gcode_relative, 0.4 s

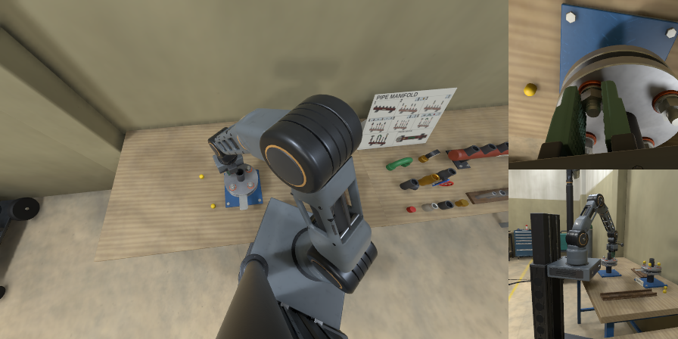R 231 384 969, 0 0 -100, 74 -67 0, 18. Base. Head 22 65. Camera -4 189 1589, 39 16 -91, 37 -93 0

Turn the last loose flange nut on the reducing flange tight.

G91 G1 X0.0 Y0.0 Z-0.3 A0.0 B0.0 C-25.5 S0.0
